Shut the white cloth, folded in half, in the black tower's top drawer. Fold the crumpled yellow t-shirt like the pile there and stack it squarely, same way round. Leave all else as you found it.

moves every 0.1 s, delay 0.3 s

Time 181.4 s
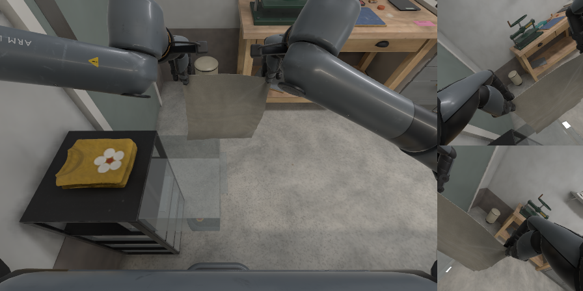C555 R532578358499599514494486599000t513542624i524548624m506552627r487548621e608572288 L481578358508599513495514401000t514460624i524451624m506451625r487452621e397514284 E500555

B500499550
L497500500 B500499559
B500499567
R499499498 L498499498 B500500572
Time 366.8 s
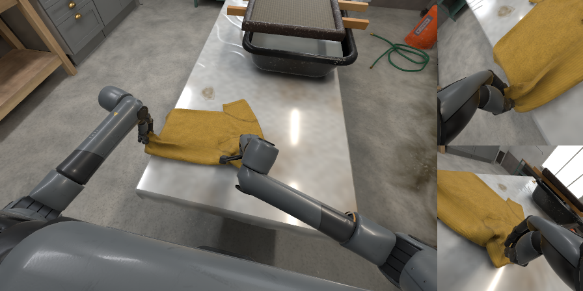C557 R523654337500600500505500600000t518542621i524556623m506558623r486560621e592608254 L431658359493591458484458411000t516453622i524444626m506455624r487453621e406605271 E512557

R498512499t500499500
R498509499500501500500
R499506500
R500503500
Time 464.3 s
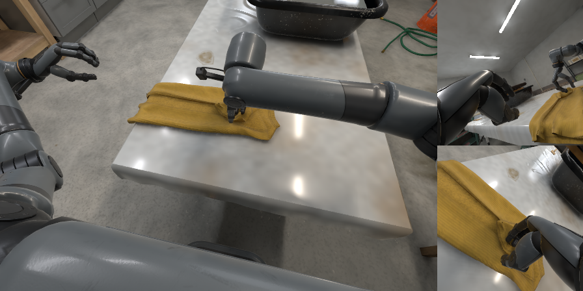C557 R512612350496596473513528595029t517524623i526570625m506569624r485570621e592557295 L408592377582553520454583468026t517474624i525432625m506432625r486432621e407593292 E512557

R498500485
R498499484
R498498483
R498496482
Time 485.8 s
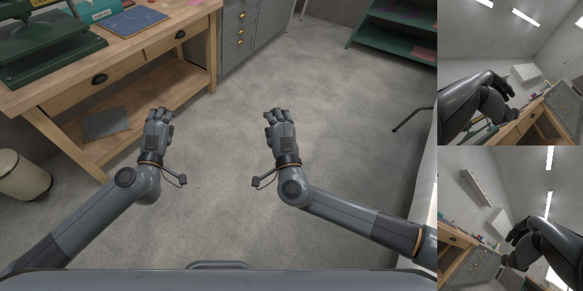C555 R539616351493547588496412547029t517524623i526569625m506569624r485570621e616592250 L464615353507547588497588453026t517474624i525432625m506432625r486432621e400606231 E500555

B535497435
B532497441
R500499499 B529498448
B525498455
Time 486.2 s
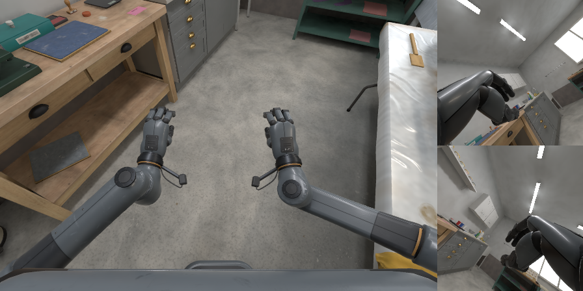C555 R539616351493547588496412547029t517524623i526569625m506569624r485570621e616592249 L464615353507547588497588453026t517474624i525432625m506432625r486432621e400606231 E500555

B521498461
L499499499 B518499466
L499499498 B514499475
R499500499 B510499481
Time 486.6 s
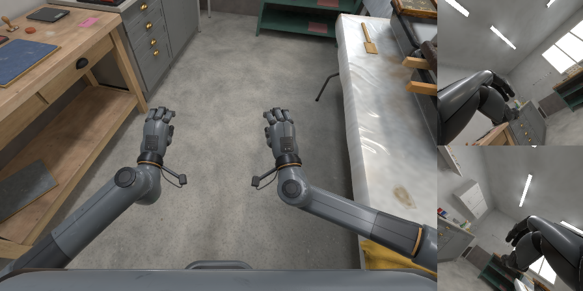C555 R539616351493547588496412547029t517524623i526569625m506569624r485570621e616593250 L464615353507547588497588453026t517474624i525432625m506432625r486432621e400606231 E500555

B506499488
R498499499 L499500499 B504499495
L499500499 B510499499
B522499499
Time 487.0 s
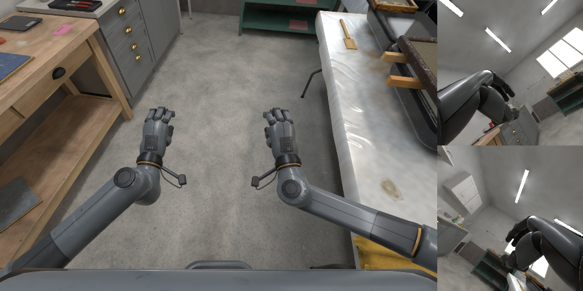C555 R539616351493547588496412547029t517524623i526569625m506569624r485570621e615593250 L463615353507547588497588453026t517474624i525432625m506432625r486432621e400606231 E500555

B536499501
R501503506 B547500506
B555500507
B560500506
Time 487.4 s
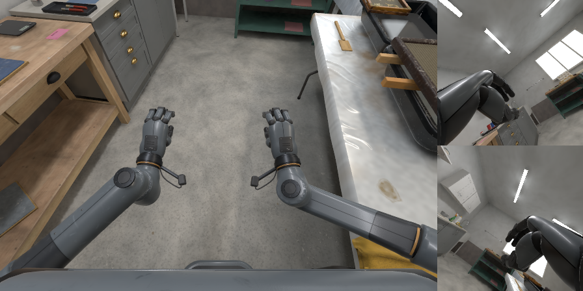C555 R539615352493547588496412547029t517524623i526569625m506569624r485570621e615593252 L463614354507547588497588453026t517474624i525432625m506432625r486432621e400606233 E500555

B561500505
B559501506
B554501505
B546501504
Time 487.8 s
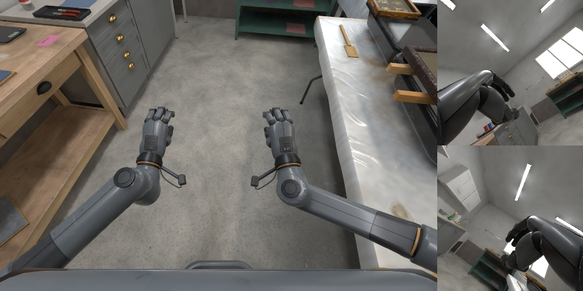C555 R539615352493547588496412547029t517524623i526569625m506569624r485570621e616593250 L463615353507547588497588453026t517474624i525432625m506432625r486432621e400606231 E500555

B536501502
B523501502
B509501501
B501501497
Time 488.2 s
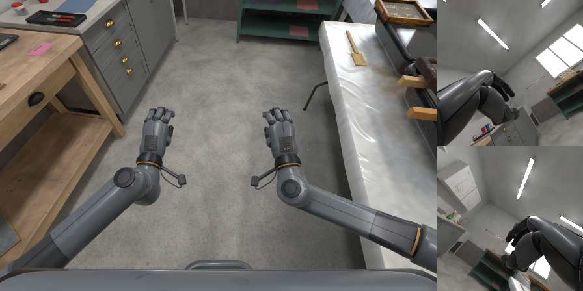C555 R539616351493548588496412547029t517524623i526569625m506569624r485570621e615593249 L463615353507548588497588453026t517474624i525432625m506432625r486432621e400606230 E500555

B499501489
B500501481
B500501474
B500501469
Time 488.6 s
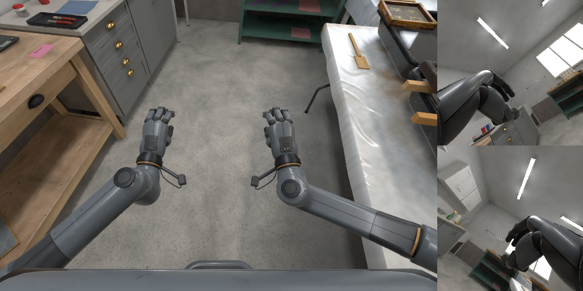C555 R539615352493547588496412547029t517524623i526569625m506569624r485570621e616593251 L463614353507547588497588453026t517474624i525432625m506432625r486432621e400606232 E500555

R501500500 B500501464
R501499498 L501499499 B500501459
L501499499 B500501454
B500501448
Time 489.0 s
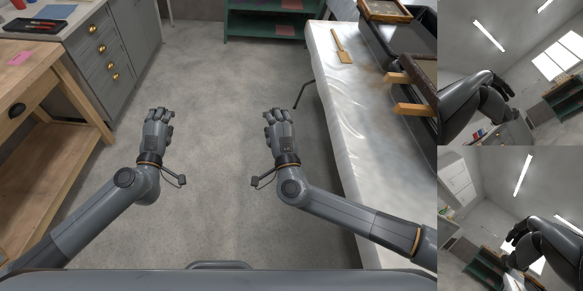C555 R539616352493547588496412547029t517524623i526569625m506569624r485570621e615593250 L463615353507547588497588453026t517474624i525432625m506432625r486432621e400606231 E500555

B500501443
B500501439
B500501435
R501500499 B500501430
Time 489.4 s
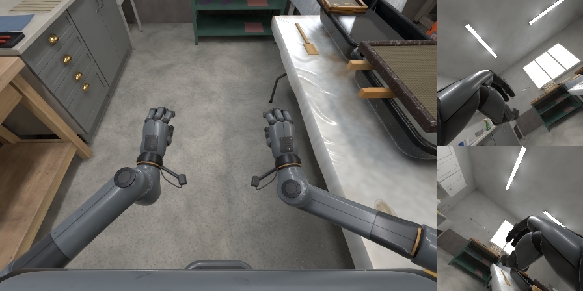C555 R539616352493547588496412547029t517524623i526569625m506569624r485570621e616593250 L464615353507547588497588453026t517474624i525432625m506432625r486432621e400606231 E500555

L501500500 B500501426
B500501423
B500501421
B500501419
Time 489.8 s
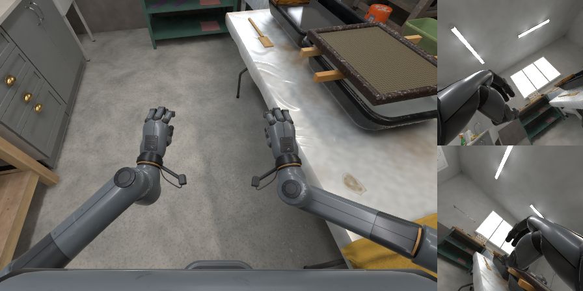C555 R539616352493547588496412547029t517524623i526569625m506569624r485570621e616593250 L464615353507547588497588453026t517474624i525432625m506432625r486432621e400606231 E500555

B501501417
B501501415
B500501414
B500501414
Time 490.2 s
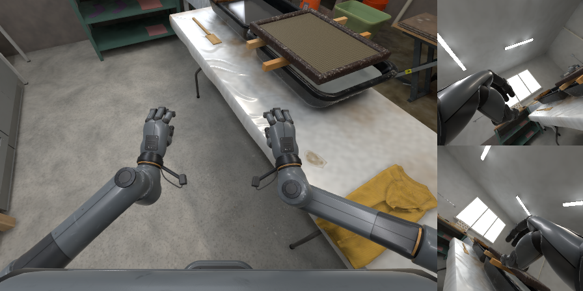C555 R539616352493547588496412547029t517524623i526569625m506569624r485570621e616593250 L464615353507547588497588453026t517474624i525432625m506432625r486432621e400606232 E500555

B501501415
R500499499 B501501416
B500501417
B500501419
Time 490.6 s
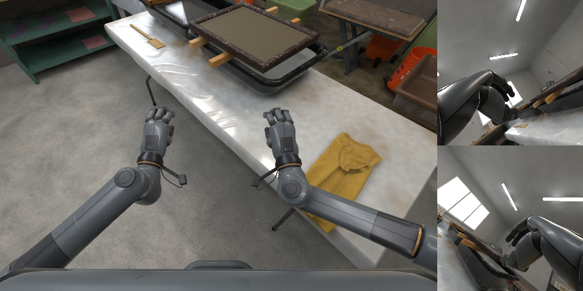C555 R539616352493547588496412547029t517524623i526569625m506569624r485570621e616593250 L464615353507547588497588453026t517474624i525432625m506432625r486432621e400606232 E500555

B501501421
B501501424
B501501426
B501501430
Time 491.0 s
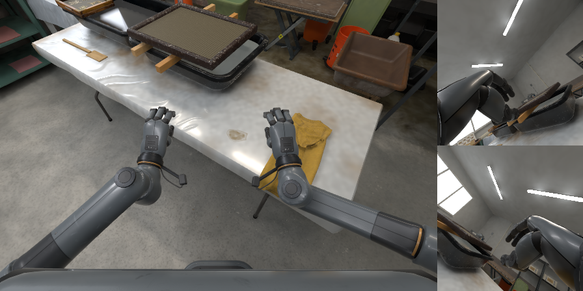C555 R539615351493547588496412547029t517524623i526569625m506569624r485570621e616592250 L464615353507547588497588453026t517474624i525432625m506432625r486432621e400606232 E500555

B501501435
B501501440
R499500500 B501501445
L499500500 B501501449
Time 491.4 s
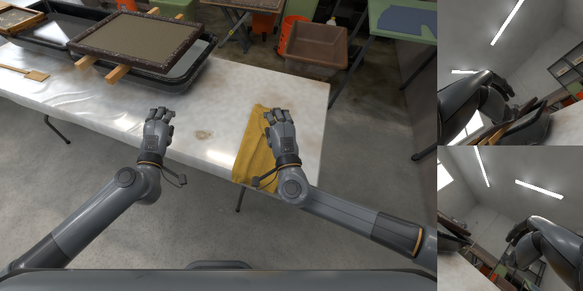C555 R539616351493547588496412547029t517524623i526569625m506569624r485570621e616592250 L464615353507547588497588453026t517474624i525432625m506432625r486432621e400606231 E500555

B501501454
B501501460
B500501467
B500501473
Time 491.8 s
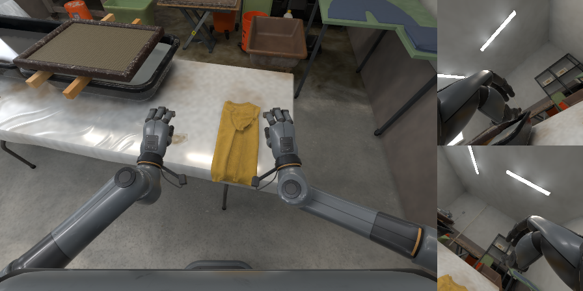C555 R539616351493547588496412547029t517524623i526569625m506569624r485570621e616593250 L464615353507547588497588453026t517474624i525432625m506432625r486432621e400606231 E500555

R499499500 L499499499 B501501480
B501502486
R498500501 L498501500 B500502491
L499501500
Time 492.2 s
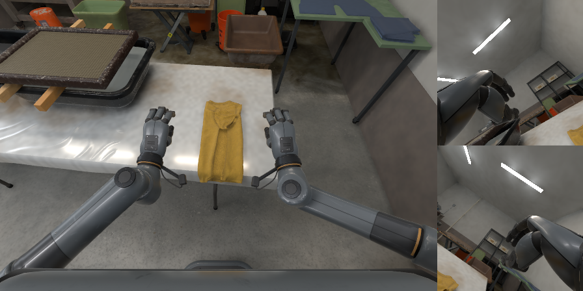C555 R539615352493547588496412547029t517524623i526569625m506569624r485570621e615593250 L463614353507547588497588453026t517474624i525432625m506432625r486432621e400606232 E500555

hold
hold
hold
hold
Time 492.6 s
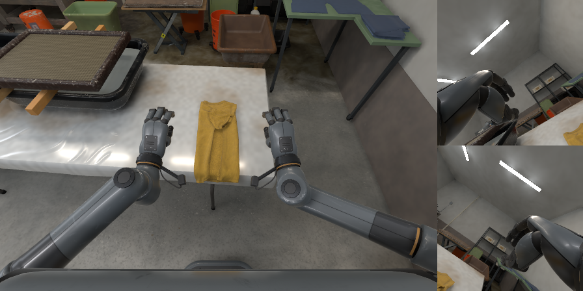C555 R539615352493547588496412547029t517524623i526569625m506569624r485570621e615593250 L463615353507547588497588453026t517474624i525432625m506432625r486432621e400606231 E500555

hold
hold
R500501500 L500501500 B500500500
R500505500e500505500 L500505500e500505500
R500511500e500511500 L500511500e500511500
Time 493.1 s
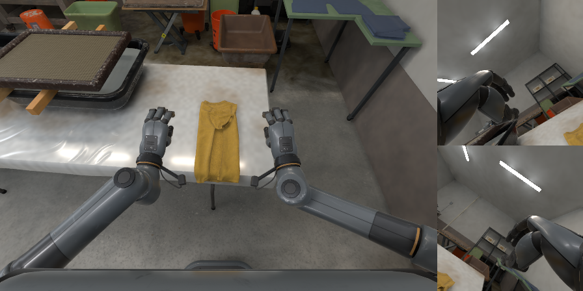C555 R539615352493547588496412547029t517524623i526569625m506569624r485570621e615593250 L463615353507547588497588453026t517474624i525432625m506432625r486432621e400606231 E500555

R500517500e500517500 L500517500e500517500
R500522500e499521500 L500522500e501521499
R500526500e499523500 L500526500e502523499
R500525500e499522500 L500525500e501522499
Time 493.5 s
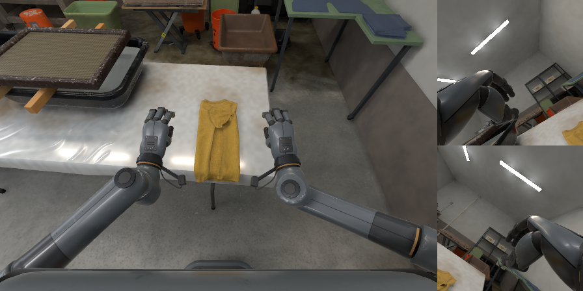C555 R539616352493547588496412547029t517524623i526569625m506569624r485570621e615593250 L463615353507547588497588453026t517474624i525432625m506432625r486432621e400606231 E500555

R500521500e500521500 L500522500e500521500
R500520500e500520500 L500520500e500521500
R500520500e500520500 L500520500e500520500
R500518500e500519500 L500518499e499519500
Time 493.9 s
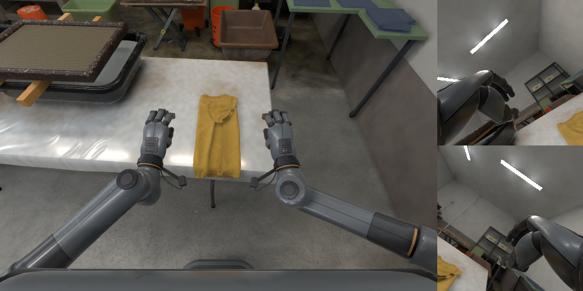C555 R539617352493547588496412547029t517524623i526569625m506569624r485570621e615594250 L463617353507547588497588453026t517474624i525432625m506432625r486432621e400606231 E500555

R500518500e500520500 L500518500e499519500
R500520499e500520500 L500520500e500520500
R500520499e500520500 L500520500e500520500
R500519500e500520500 L500519500e500520500
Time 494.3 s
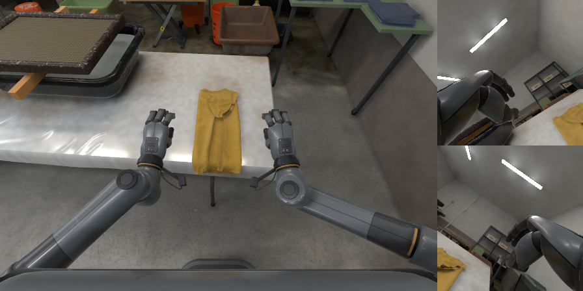C555 R539617352493547588496412547029t517524623i526569625m506569624r485570621e615594250 L463616353507547588497588453026t517474624i525432625m506432625r486432621e400606231 E500555

R500520500e500520500 L500520500e500520500
R500520500e500520500 L500519500e500520500
R500516500e501519500 L500516500e498519501
R500509500e502514500 L500510500e497514502
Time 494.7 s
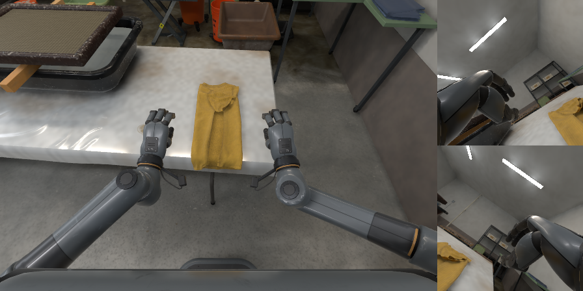C555 R539617352493547588496412547029t517524623i526569625m506569624r485570621e615594250 L463616353507547588497588453026t517474624i525432625m506432625r486432621e400606231 E500555

R500503500
hold
hold
hold
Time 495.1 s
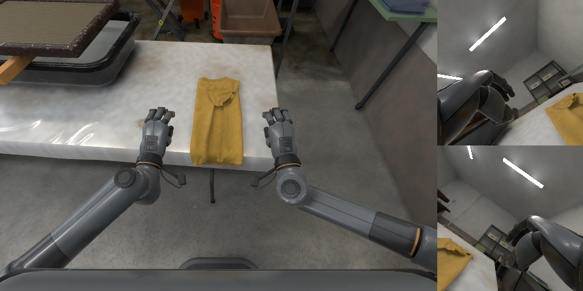C555 R539615352493547588496412547029t517524623i526569625m506569624r485570621e615593250 L463615353507547588497588453026t517474624i525432625m506432625r486432621e400605231 E500555

hold
Le494496506
Le485488514
Le482483520
Le482482522
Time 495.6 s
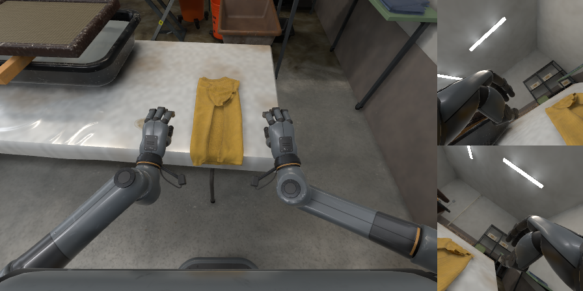C555 R539615352493547588496412547029t517524623i526569625m506569624r485570621e615593250 L463615353507547588497588453026t517474624i525432625m506432625r486432621e398605232 E500555

Rt500494500i501506500m500506500r499506500 L499500499500501500500t500505500i500495500m500495500r500495500e484483518
Rt500489500i501511500m500512500r499511500 L499499499499503501500t500511500i501490500m500489500r499489500
R500500499t500484500i501516500m500516500r499513500 L500497498498506501500t500516500i501485500m500484499r499485500
R500500498r499511500 L500495498498508501500t500514500i501487500m500486499r499487500
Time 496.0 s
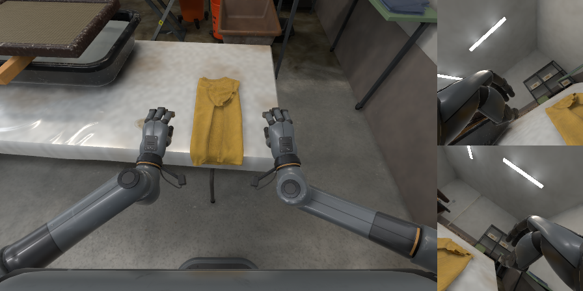C555 R539615352493547588496412547029t517524623i526570625m506570624r485570621e615593250 L463615353507547588497588453026t517475624i525432625m506432625r486432621e391597241 E500555

R499500497 L499495497498510501500i501491500r499491500
R499500497500501500500 L499495497497513502500
R499500496 L499496496497514502500
R499500496 L499495496497514502500
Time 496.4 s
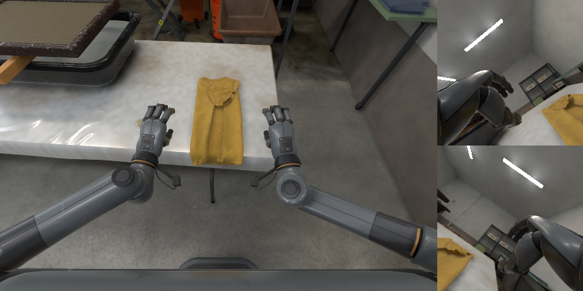C555 R539615351493547588496412547060t517509623i527585625m506585624r484584621e615593250 L463613352515549586491587452058t517490624i527416625m506416624r484416622e386590242 E500555

R499500495 L500496496497514502500
R499501495500501500500 L500496496498514501500
R498501495 L500497495497514501500
R498500494 L500497495497513502500
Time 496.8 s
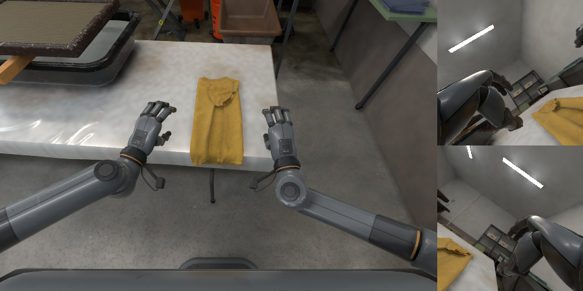C555 R538615349494547588497412547063t517507623i527586625m506586624r484586621e615593249 L464611350530554579477584451062t517492624i527414625m506414624r484414621e380579242 E500555

R498500494 L501498496497513502500
R498500494 L504497495498514501500e510524482
R498500494500501500500 L504497496498513501500e530558466
R498500494 L500499496497511502500e547572463
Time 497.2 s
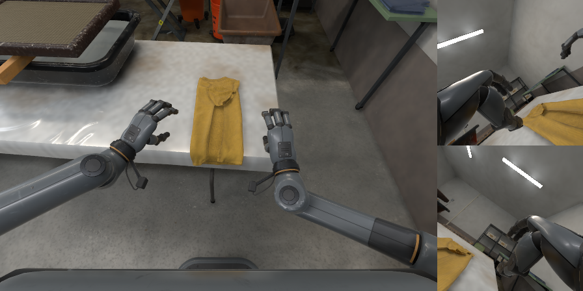C555 R538615347494547588497412547063t517507623i527586625m506586624r484586621e615594247 L465610348544558568465581453062t517492624i527414625m506414624r484414621e378575240 E500555

R498500494 L498500496497511502500e541552479
R499501494 L499500495498512502500e520523498
R498501494 L502500495497514502500
R497501493500501500500 L502500495497514501500
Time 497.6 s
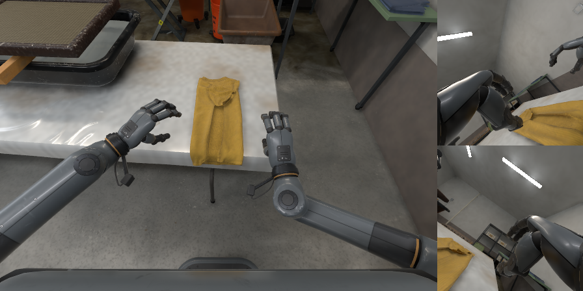C555 R537615345495547588498412547063t517507623i527586625m506586624r484586621e615595246 L466610346554562557455578457062t517492624i527414625m506413624r484413621e393599229 E500555

R497500493 L502499494497514501500
R497501492501500500500 L502499493496508503500
R497502491502499500500 L503500493495500505500
R496504490502499500500 L504502491494494506500
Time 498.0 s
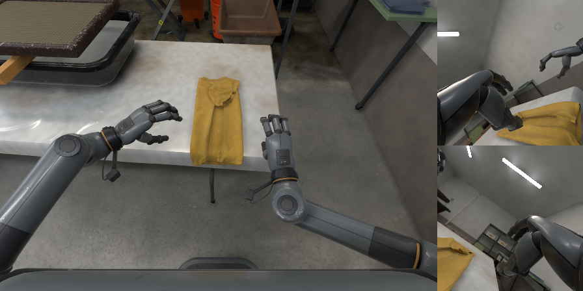C555 R536616341496547588498412547063t517507623i527586625m506586624r484586621e614595245 L466610343563565542445576464062t517492624i527414625m506413624r484413621e394601233 E500555

R496506489503499500500 L504503490494490506500
R495508488503498500500 L504505489494489506500
R494509487503498500500 L506505488494490506500e497493488
R494511487503499500500 L508506488495490506500
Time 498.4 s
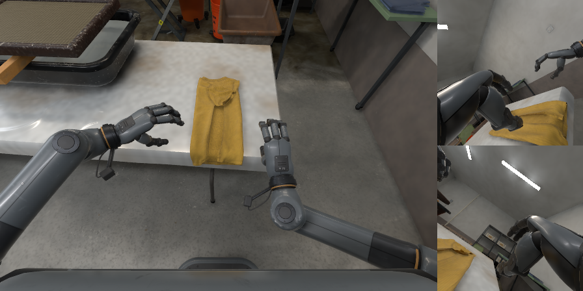C555 R534617337495545589498411545063t517507623i527586625m506586624r484586621e614596243 L467611339557573538440568457062t517492624i527414625m506413624r484413621e387592232 E500555

R494512487503499500500 L507507489495489506500
R494513487503498500500 L505508490494488507500
R493513488503498501500 L505509490494488507500e522520486
R493513490502498501500 L505509492494488507500e500500499
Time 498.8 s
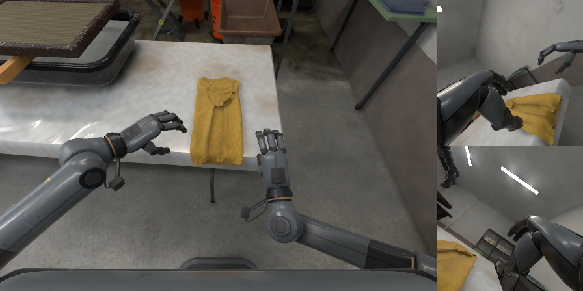C555 R531621332493540591497408540063t517507623i527586625m506586624r484586621e613598242 L470614334544581539443558443062t517492624i527414625m506413624r484413621e392597225 E500555

R494512491502499500500 L504509492495489507500e490492506
R494512493503499500500 L504509493499491503500e501500496
R494511493503498500500 L504510494504493500500e517511481
R495509494503498501500 L504510494508494497500e527513469
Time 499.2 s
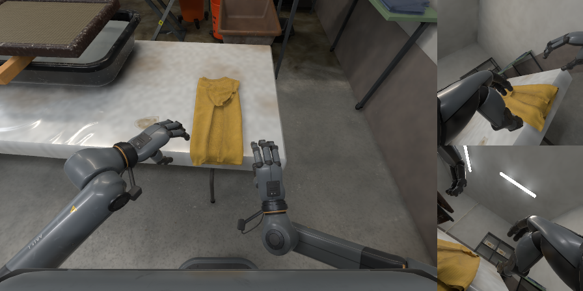C555 R528626327490536593497407536063t517507623i527586625m506586624r484586621e610600241 L471618330528588537449547428062t517492624i527414625m506413624r484413621e395600222 E500555

R495510495503499501500 L504511493511496495500e532510463
R495511495503499501500 L503512493513497494500e535508462
R495510495503498501500 L503512493513497494500e537506464
R495510495503498501500 L503513494513496494500e538504469
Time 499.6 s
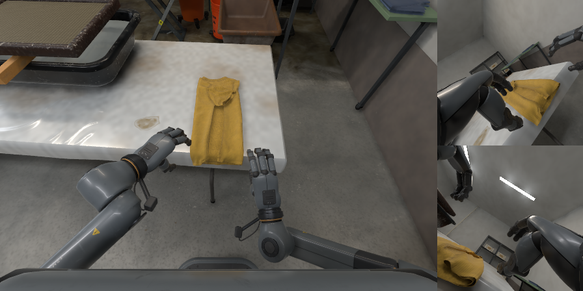C555 R526631324488532594497405531063t517507623i527586625m506586624r484586621e608603241 L473622328525585546458553426062t517492624i527414625m506413624r484413621e406605211 E500555

R495510495503498501500 L503513494513496494500e539502474
R494510496503498501500 L504514494512497494500
R494510497503499500500 L503515495512497494500
R495510497503499500500 L503515495513496494500
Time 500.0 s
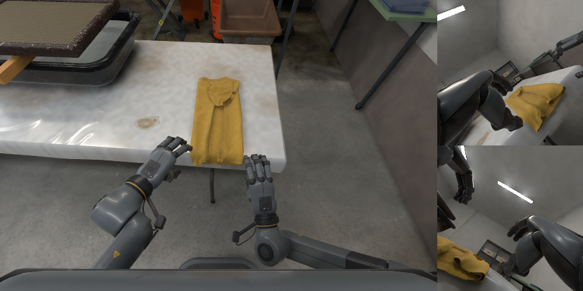C555 R523635322485527595497404527063t517507623i527586625m506586624r484586621e605605242 L474627325529572563466569436062t517492624i527414625m506413624r484413621e422606197 E500555

R495511496503498501500 L503515495513496494500
R495511496503498501500 L504515496512497494500e518504501
R495510497503498501500 L504516496512497494500e512506505
R495510498503499501500 L504517496512497494500e509507508
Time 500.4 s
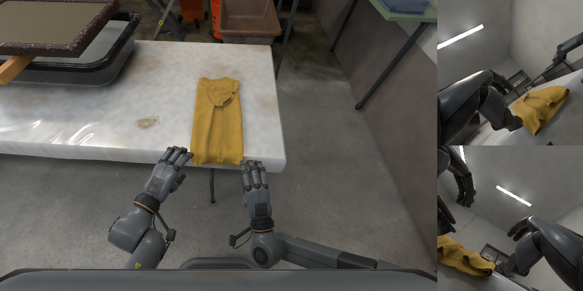C555 R521639320483522596498402522063t517507623i527586625m506586624r484586621e601608244 L476633323531556577476583450062t517492624i527414625m506413624r484413621e437607192 E500555

R495510498503499501500 L504517497512497494500e504509512
R495511498502498501500 L504517498512497494500e500511517
R495511499502498501500 L504518498512496494500e497511520
R495510499503499501500 L504517498511497494500e495511521
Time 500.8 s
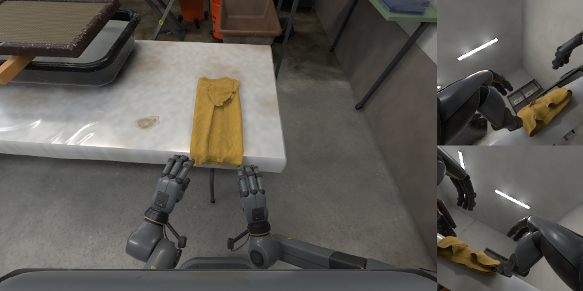C555 R519644319480516597499401517063t517507623i527586625m506586624r484586621e597611245 L477639321532537587486593465062t517492624i527414625m506413624r484413621e441610195 E500555

R496508499503499500500 L502515498510497495500e495511522
R497506500502499500500 L502512499508498497500e495509519
R498505500 L502508500505499498500e497506515
L502505500503499498500e498503509
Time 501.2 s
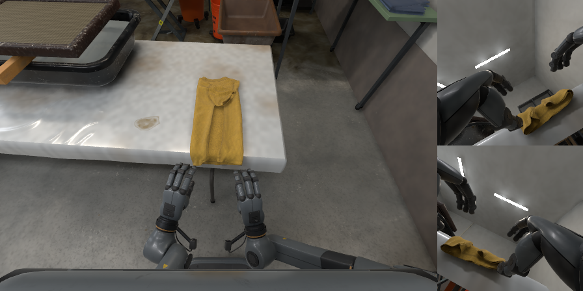C555 R517648318478512597500401512063t517507623i527586625m506586624r484586621e593613246 L479646321530518594496598482062t517492624i527414625m506413624r484413621e439615204 E500555

Le499501503
R500500500500500500500 L500500500
hold
hold
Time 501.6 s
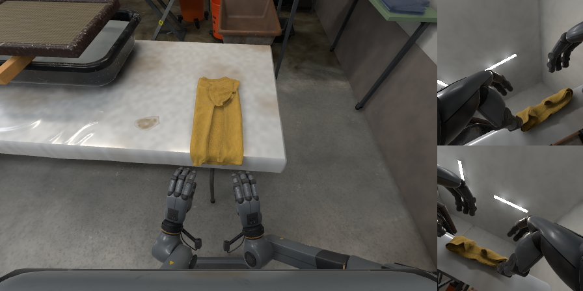C555 R516650318477511597500401511063t517507623i527586625m506586624r484586621e592614247 L479649320528510596500599490062t517492624i527414625m506413624r484413621e438617209 E500555

R502501505t500499500i500501500m500501500r500502500
R503501509501500500500t500494500i501506500m500506500r499507500
R505502513
R506502516501500500500
